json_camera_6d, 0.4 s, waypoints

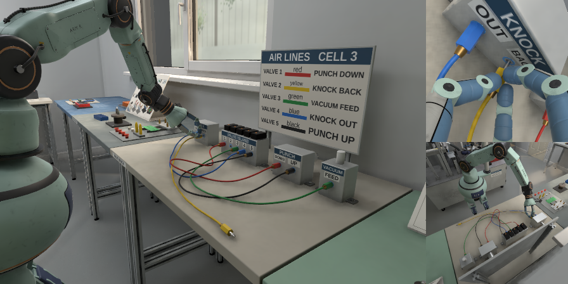R -72 -34 1197, 68 61 40, 63 -20 -75, 7, tips 0 -3 144, 14 8 146, -7 15 148. Base. Camera 349, 0 -96 -28
{"arm": {"position": [-0.072, -0.034, 1.197], "rotation": [0.381, -0.763, 0.522, 0.630, -0.199, -0.751], "gripper": 0.007, "thumb": [0.000, -0.003, 0.144], "index": [0.014, 0.008, 0.146], "middle": [-0.007, 0.015, 0.148]}, "base": [0.000, 0.000, 0.000]}

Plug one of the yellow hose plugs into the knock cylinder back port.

{"arm": {"position": [-0.065, -0.035, 1.203], "rotation": [0.380, -0.764, 0.521, 0.630, -0.199, -0.751], "gripper": 0.000, "thumb": [0.000, 0.011, 0.134], "index": [0.014, 0.008, 0.147], "middle": [0.001, -0.002, 0.142]}, "base": [0.000, 0.000, 0.000]}
